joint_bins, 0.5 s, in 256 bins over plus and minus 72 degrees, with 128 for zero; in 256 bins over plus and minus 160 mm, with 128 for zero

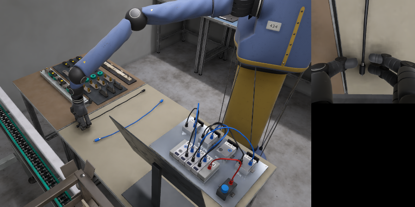R joints 74 68 -109 47 -56 16 17, 644 -982 3, 5 -3 -100, 52 86 0, 23, tips 0 -23 159, 15 21 160, -15 22 160. Torso joints 871. Base. Camera 1529 -246 1087, -73 -23 -65, -31 95 2

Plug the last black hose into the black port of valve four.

128 128 128 128 128 128 128 12 128 134 128 128 121 127 128 121 128 128 128 128 128
